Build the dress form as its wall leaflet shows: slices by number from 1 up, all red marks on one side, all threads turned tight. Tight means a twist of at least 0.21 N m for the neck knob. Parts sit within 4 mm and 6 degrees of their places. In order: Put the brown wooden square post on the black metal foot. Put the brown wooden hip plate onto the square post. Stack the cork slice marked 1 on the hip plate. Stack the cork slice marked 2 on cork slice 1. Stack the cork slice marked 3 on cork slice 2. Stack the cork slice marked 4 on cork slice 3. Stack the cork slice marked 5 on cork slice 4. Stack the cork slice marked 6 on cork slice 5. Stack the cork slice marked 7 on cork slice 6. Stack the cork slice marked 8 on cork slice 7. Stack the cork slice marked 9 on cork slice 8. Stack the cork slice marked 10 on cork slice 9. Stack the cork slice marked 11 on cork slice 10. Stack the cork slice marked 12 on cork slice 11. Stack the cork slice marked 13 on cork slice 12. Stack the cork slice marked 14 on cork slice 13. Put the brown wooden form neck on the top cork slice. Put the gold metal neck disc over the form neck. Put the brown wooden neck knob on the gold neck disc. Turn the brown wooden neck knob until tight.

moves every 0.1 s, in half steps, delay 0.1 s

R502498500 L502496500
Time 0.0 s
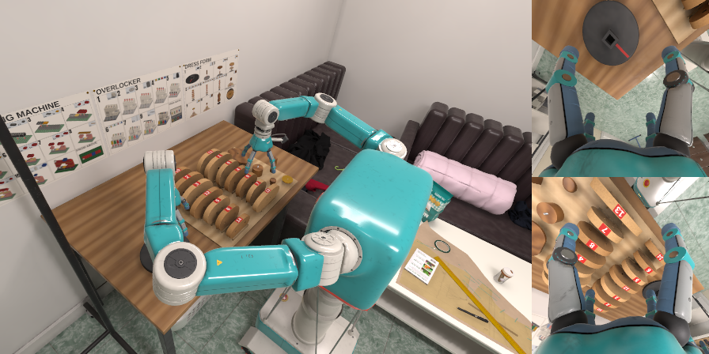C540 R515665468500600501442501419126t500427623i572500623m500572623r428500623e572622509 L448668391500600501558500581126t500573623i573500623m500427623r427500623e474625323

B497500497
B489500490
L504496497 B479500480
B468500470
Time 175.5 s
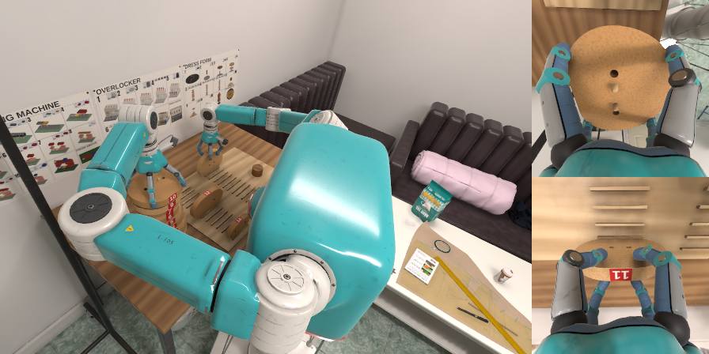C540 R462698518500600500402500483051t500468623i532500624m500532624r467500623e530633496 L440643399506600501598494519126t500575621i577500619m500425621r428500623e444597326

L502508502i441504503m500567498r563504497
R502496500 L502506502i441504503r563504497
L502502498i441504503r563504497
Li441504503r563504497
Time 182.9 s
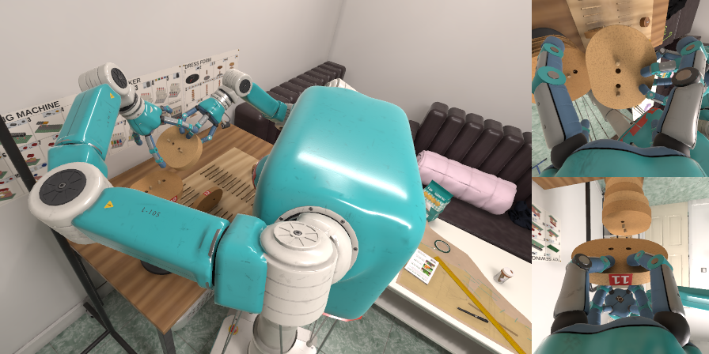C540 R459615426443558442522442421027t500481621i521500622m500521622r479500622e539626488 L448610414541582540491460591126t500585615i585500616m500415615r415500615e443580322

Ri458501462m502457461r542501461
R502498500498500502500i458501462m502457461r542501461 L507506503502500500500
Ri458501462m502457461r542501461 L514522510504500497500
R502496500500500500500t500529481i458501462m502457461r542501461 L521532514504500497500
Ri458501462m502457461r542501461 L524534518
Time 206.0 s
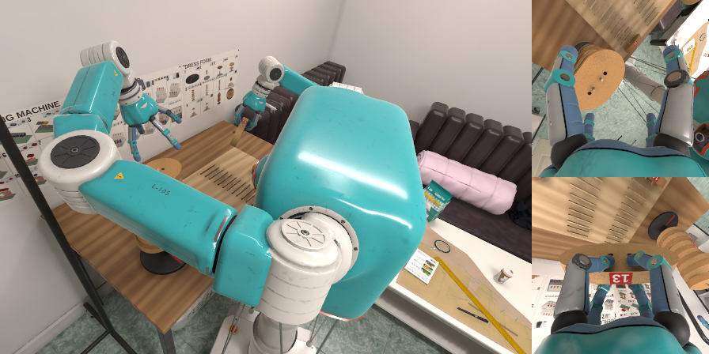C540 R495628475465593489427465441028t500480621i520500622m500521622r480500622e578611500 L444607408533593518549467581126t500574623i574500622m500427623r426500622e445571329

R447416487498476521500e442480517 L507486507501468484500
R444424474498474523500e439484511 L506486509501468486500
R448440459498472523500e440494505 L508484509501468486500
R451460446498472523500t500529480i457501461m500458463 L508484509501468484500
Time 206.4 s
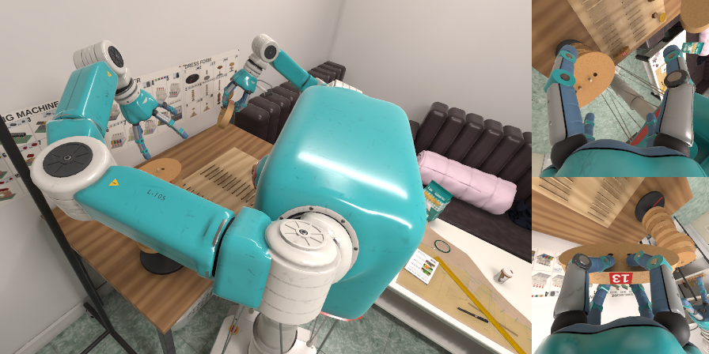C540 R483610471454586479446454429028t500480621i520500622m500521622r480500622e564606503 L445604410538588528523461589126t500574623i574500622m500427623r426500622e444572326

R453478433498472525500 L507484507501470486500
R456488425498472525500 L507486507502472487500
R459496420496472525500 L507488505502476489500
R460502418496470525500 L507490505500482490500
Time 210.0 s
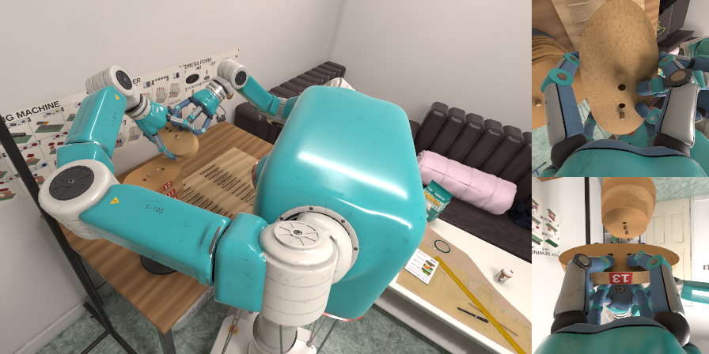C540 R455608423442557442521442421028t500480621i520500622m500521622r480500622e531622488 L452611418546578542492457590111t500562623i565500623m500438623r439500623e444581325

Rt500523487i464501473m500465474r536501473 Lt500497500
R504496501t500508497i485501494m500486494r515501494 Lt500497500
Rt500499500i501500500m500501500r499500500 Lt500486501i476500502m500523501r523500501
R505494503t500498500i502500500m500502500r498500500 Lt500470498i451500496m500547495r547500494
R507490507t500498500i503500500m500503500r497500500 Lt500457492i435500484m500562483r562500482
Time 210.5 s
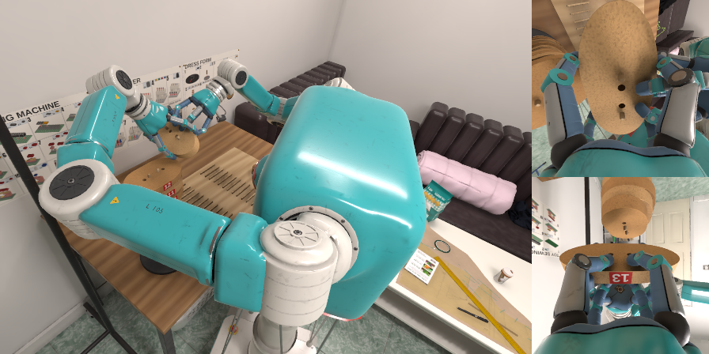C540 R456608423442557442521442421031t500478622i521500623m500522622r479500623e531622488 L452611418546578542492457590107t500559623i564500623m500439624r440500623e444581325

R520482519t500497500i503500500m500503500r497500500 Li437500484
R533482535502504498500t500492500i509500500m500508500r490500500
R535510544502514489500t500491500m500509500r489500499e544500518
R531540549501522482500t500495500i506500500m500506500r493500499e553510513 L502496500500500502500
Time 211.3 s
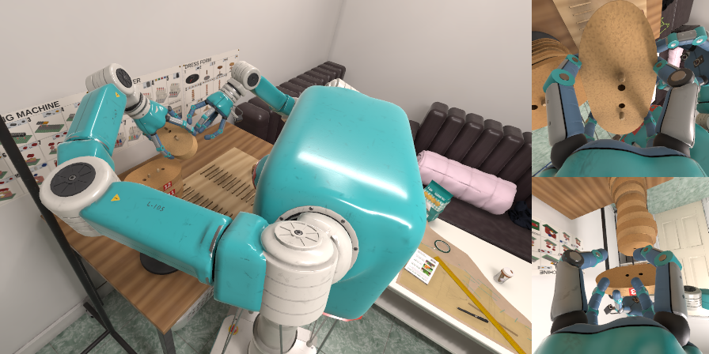C540 R465618438442568455495442419051t500468623i532500623m500533623r467500623e547622493 L451611417545580539499457590103t500557623i562500624m500441624r442500624e444580326

R527572524504530475500 L491498485499530518500
R531572513502530477500 L489500486499532518500
R535572500502528477500 L491500485499532518500
R536572487504528475500 L493500485499532516500
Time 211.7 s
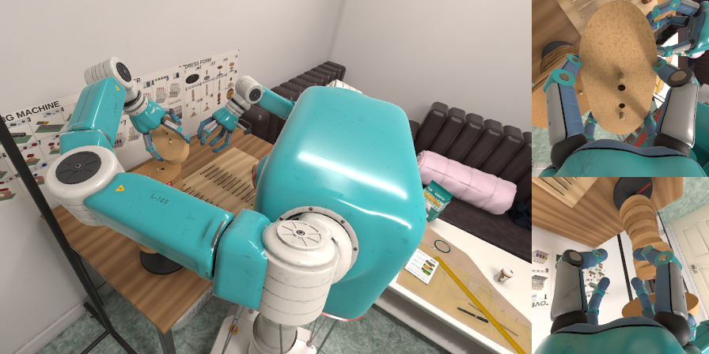C540 R470632444446577467470446422051t500468623i532500623m500533623r467500623e556626492 L449612414543586529522459588103t500557623i561500624m500441624r442500624e445577329

R535570481504528475500e509534472 L491498485497532517500
R535570481502528477500e510536468 L492498487497532519500
R537570481502528477500e510534468 L492500487499532518500
R537568481504528475500e508532466 L494498487499532518500
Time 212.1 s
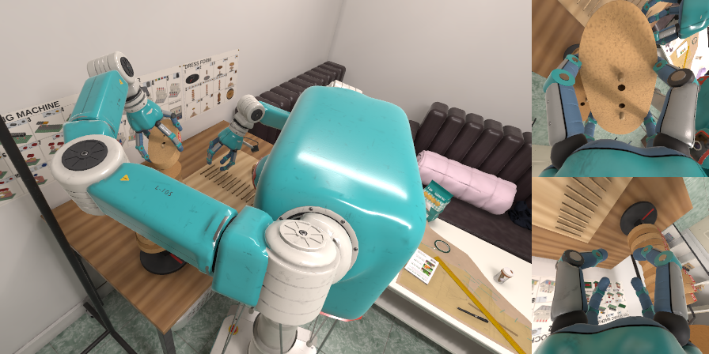C540 R479651442456588481442456432051t500468623i532500623m500533623r467500623e559632487 L446612410536592517551466579103t500557623i561500624m500441624r442500624e446574332

R535568479504528475500 L493498485499532518500
R535568479502528477500 L491500485499532518500
R537570481502528477500 L491500485499532518500
R537570481504528475500 L494498487499532516500
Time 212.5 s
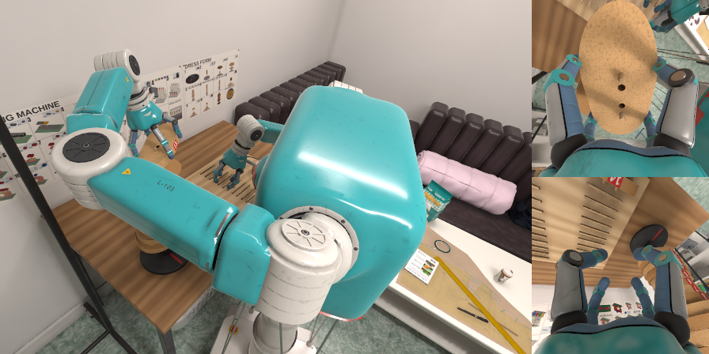C540 R486665439468594490424468444051t500468623i532500623m500533623r467500623e561639479 L444613408527596510571474565103t500557623i561500624m500441624r442500624e447571332

R535570481504528475500 L493498485497532517500
R535568481502528477500 L491500485497532519500
R533566482502526479500 L491500485499532518500
R532560484502524479500 L493504485499530516500
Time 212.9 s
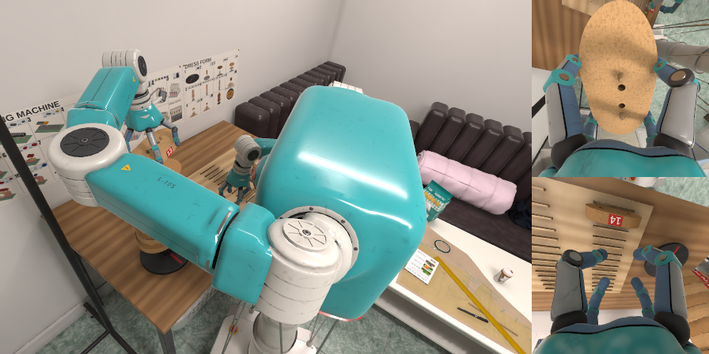C540 R495684434486599497407486465051t500468623i532500623m500533623r467500623e564645471 L441614404514599502589487543103t500557623i561500624m500441624r442500624e446569331

R528552487501522484500 L494514487499528514500
R523542490502516487500 L494524489501524514500
R513522494501508492500 L497536492500516510500
L499540494499508504500
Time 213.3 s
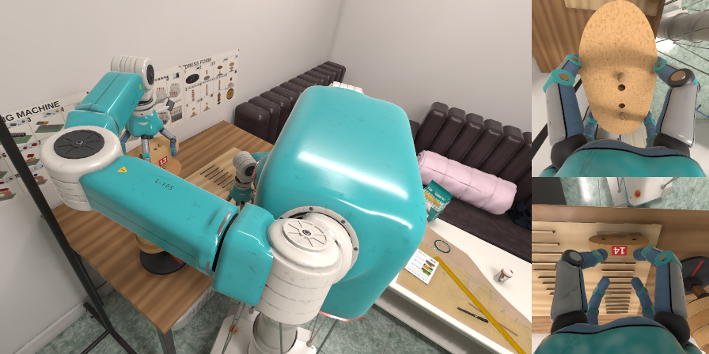C540 R501696432499600500402499480051t500468623i532500623m500533623r467500623e566649464 L439617401502600500597498523103t500557623i561500624m500441624r442500624e445569328

L502526498
hold
hold
hold
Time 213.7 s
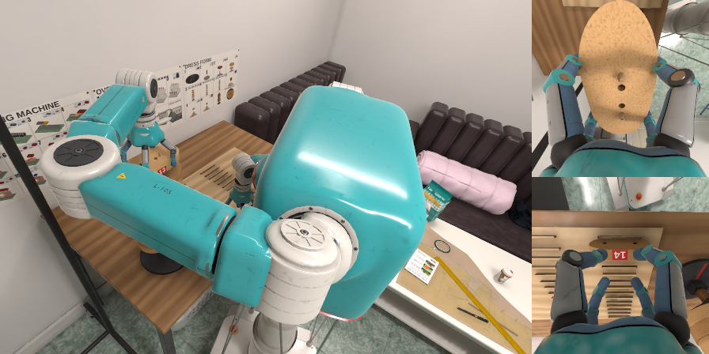C540 R501697431500600500402500481051t500468623i532500623m500533623r467500623e566649464 L439623401500600500598500519103t500557623i561500624m500441624r442500624e445572328

hold
R500520500 L502504500500502498500
R498542502500502502500 L504510499499502496500i438501484m501561483r560501482
R500548502 L504512499
R500544500 L502510500
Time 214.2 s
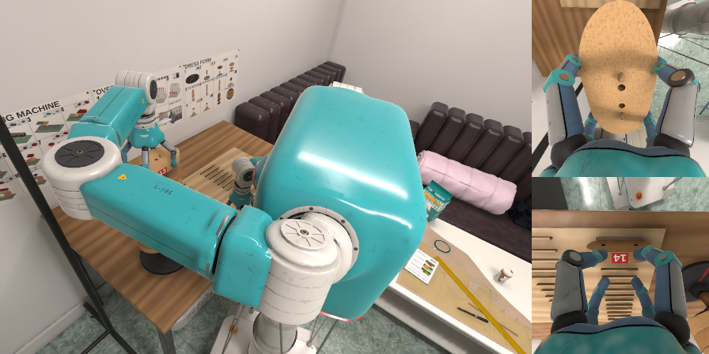C540 R501702432500600500402500482051t500468623i532500623m500533623r467500623e566649463 L439625401501600499598499518103t500557623i561500624m500441624r442500624e445573328

R502538500 L502508500
R502528500 L502508500i438501484m501561483r560501482
R502512500 L502508502i438501484m501561483r560501482
L502508502i438501484m501561483r560501482
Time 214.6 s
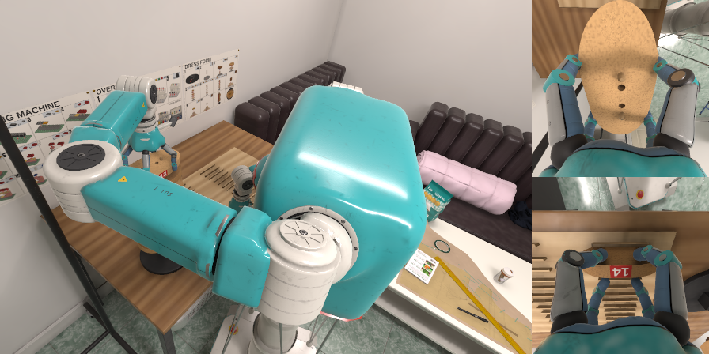C540 R501710432500600500402500482051t500468623i532500623m500533623r467500623e567650461 L439627401502600499598498518103t500557623i561500624m500441624r442500624e445575328

R500498500 L500508502i438501484m501561483r560501482
L500506500i438501484m501561483r560501482
L502502498i438501484m501561483r560501482
Li438501484m501561483r560501482
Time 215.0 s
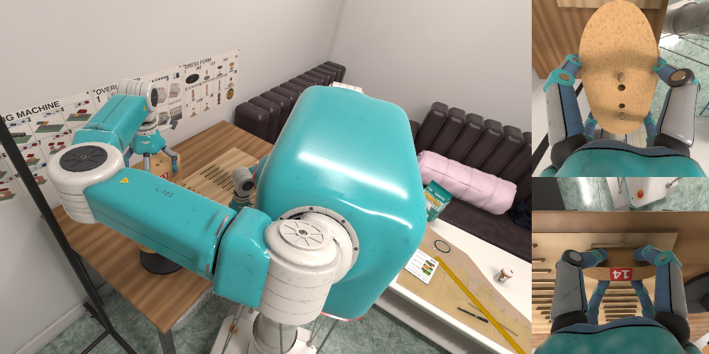C540 R501711432499600500402499482051t500468623i532500623m500533623r467500623e567650461 L439629401502600499598498518103t500557623i561500624m500441624r442500623e445576329

Li438501484m501561483r560501482
L500500498i438502484m501561483r560501482
Li438502484m501561483r560502482
Li438502484m501561483r560502482
Rt500503500i496500500m500497500r504500500 Lt500468497i451501493m501548492r548501491
Ri495500500m500496500r505500500 Lt500489501i483501502m500517501r517501501
Rt500504500m500496500 L502498498t500501500i501500500m500499500r499500500
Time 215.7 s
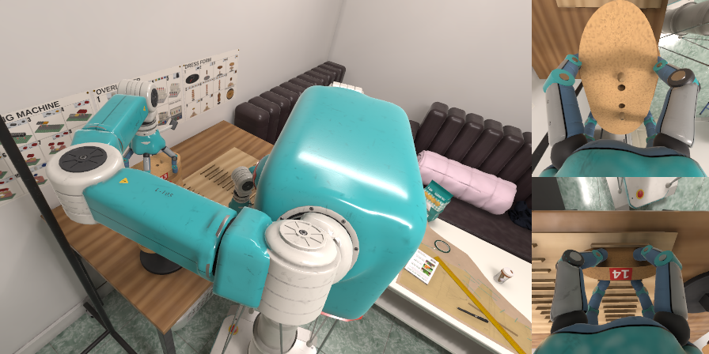C540 R501711432499600500402499482051t500468623i532500623m500533623r468500623e567650461 L439629401502600499598498518103t500557623i562500624m500441624r442500623e445576329

Rt500504500i495500500m500496500r505500500 L502496498t500502500i502500500m500498500r498500500
Ri495500500m500496500r505500500 L500494500t500502500i502500500m500497500r498500500
Rt500504500i495500500m500496500 L500492500t500503500i503500501m500497501r497500501
Ri495500500m500496500r505500500 L502492500t500514499i512500498m500488499r488500500
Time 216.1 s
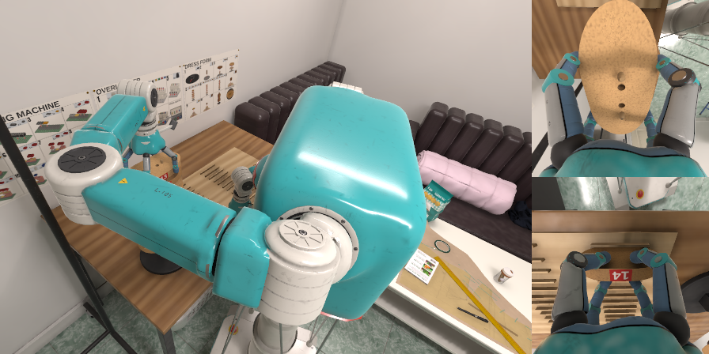C540 R501711432499600500402499482040t500474622i526500623m500527623r474500623e567650461 L439629401502600499598498518110t500561623i565500623m500437623r438500623e445576328

Rt500503500i495500500m500496500r505500500 L502494500i512500497m500489498r488500499
Rt500504501i499500500m500496501r499500500 Lt500508499i506500498m500495499r494500499
Rt500505498i490500496m500492497r510500496 Lt500501500i498500501
Rt500519490i471500482m500473484r529500483
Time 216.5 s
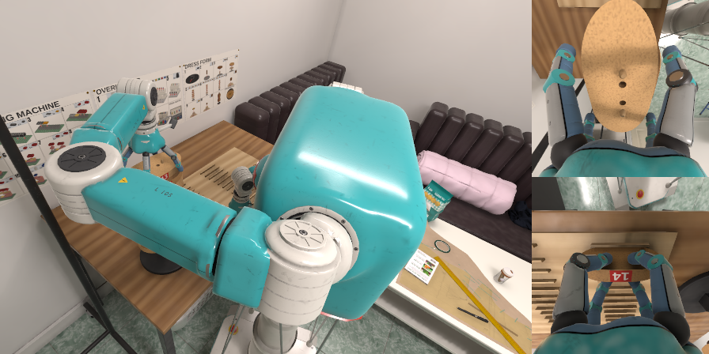C540 R501711432499600500402499482033t500477623i523500624m500524624r476500623e567650461 L439628401502600499598498518126t500574622i576500621m500427622r427500623e445575328

R502494500t500529480i458500466m500460468r542500467 L502494500t500494501i495500502m500506501r504500500
R502474500t500531477i457500461m500458463r543500462 L502476500t500488501i489500501m500512501r511500500
R500450500t500530478m500459465 L502452500i488500500m500506500r507500500
R498426498t500529479i457500461 L502428500500498498500t500498500i496500500m500504500r504500500
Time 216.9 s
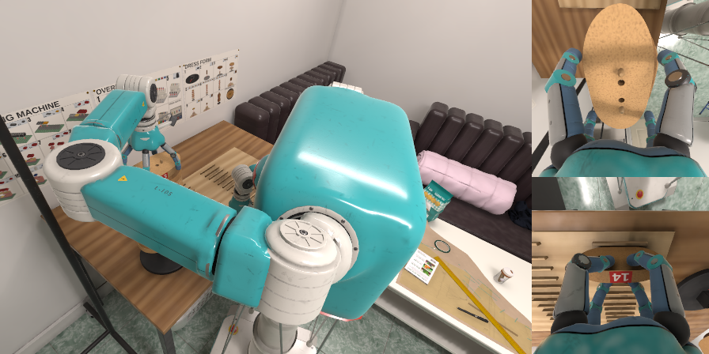C540 R501707432499600500402499482028t500480621i521500622m500521622r479500622e567650462 L439625401502600499598498518116t500565624i566500624m500435624r435500623e445574328

R494408499500496502500 L502416502499492496500t500501500i497500500m500502500r502500500
R484400501501490506500 L503432506501482492500t500500499i499500500
R473398499500486510500 L505456507501472486500t500498500r502500500
R465398498499484514500e451484529 L506472509501468484500t500497501i495500501m500506501r506500501
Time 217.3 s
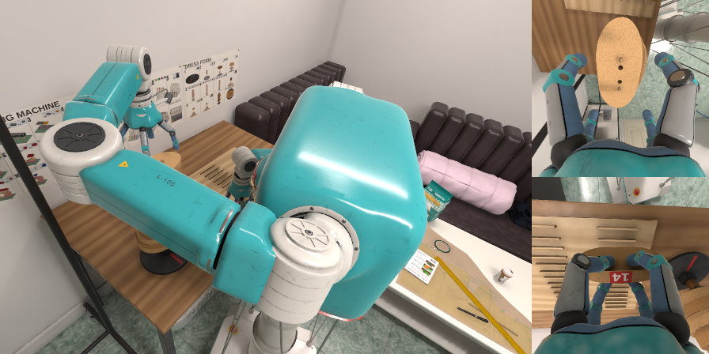C540 R498687432496600500403496477027t500480621i521500622m500521622r479500622e564648465 L440610402507600500596493528112t500563623i562500624m500438624r438500623e446566329

R463398499499482514500e435466555 L506480509501466486500t500489501i482500501m500519501r519500501
R464398501499480514500e423446569 L508486509501466486500t500497500i496500500m500504500r505500500
R464400501499480514500e420432572 L508486509501468484500t500502499i505500499m500494499r494500499
R463398499499480516500e421422567 L505486507501468484500
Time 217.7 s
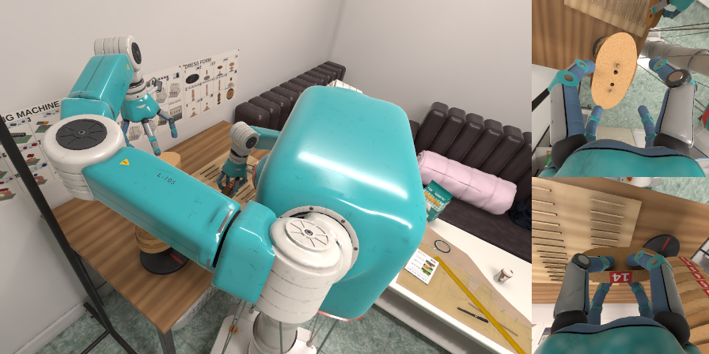C540 R489665431484599498408484464027t500480621i521500622m500521622r479500622e550641476 L441606404518598504584482551096t500557624i553500624m500447624r448500624e446566331

R465400498499480514500e424412563 L505486507501468486500
R463400499497480515500e431402557 L507484507501468486500
R463398499497480515500e441402545 L507484507501466486500
R463398499499480516500e452404535 L505484507501466486500
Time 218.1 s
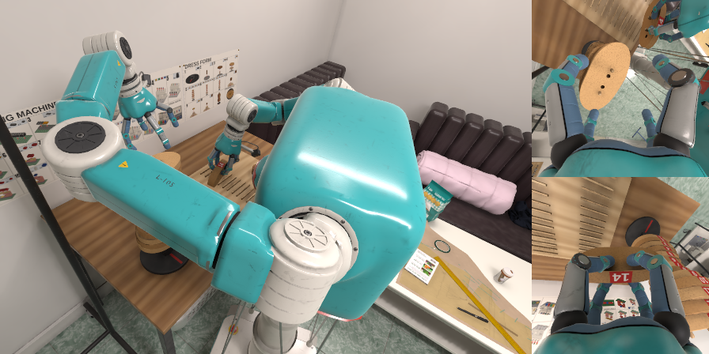C540 R481643431473596493417473451027t500480621i521500622m500521622r479500622e533622490 L442604406528595511566472570108t500561623i560500624m500439623r439500623e446566331

R463398499499480516500e460418524 L508484509501468484500
R463398499497480517500 L508486509501468484500
R461400499497480517500 L507486507501468486500
R461404497497478519500 L507484507501468486500e495514483
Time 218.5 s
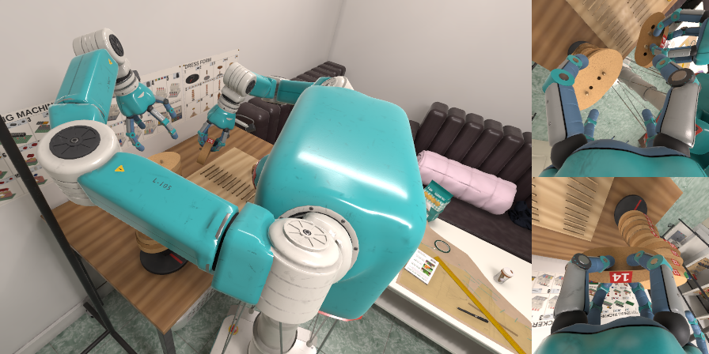C540 R473623431464592488428464440027t500480621i521500622m500521622r479500622e523604495 L444601408535592519545466582109t500561623i561500624m500439623r439500623e445567329

R462412495498474521500 L507484507501468486500
R468430494498472525500 L507484507501468486500
R474450493498472525500 L510484508503468485500
R480472489496470525500 L510486508501468486500
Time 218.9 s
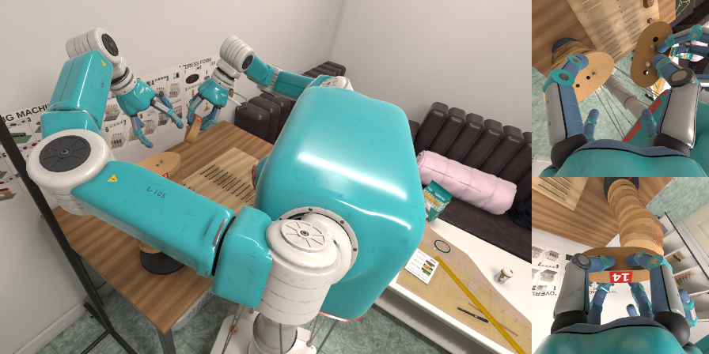C540 R464605429453586479447454429027t500480621i521500622m500521622r479500622e519595495 L445598410539587529520461590109t500561623i561500624m500439623r439500623e444569326

R484488489496470525500 L507486507501472486500
R488496490498472525500 L507488505502478489500
R490500488498472525500 L505490505501482492500
R490502488496472525500
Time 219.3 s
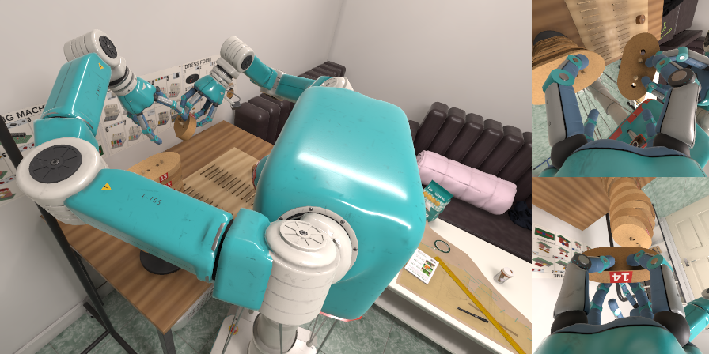C540 R459601427444575464478445420027t500480621i521500622m500521622r479500622e522599496 L446595412540582540494459591109t500561623i561500624m500439623r439500623e443570323

R488504488496472525500 L502496500500496498500
R488504490498472525500
R490502490498474523500
R492502489497476519500
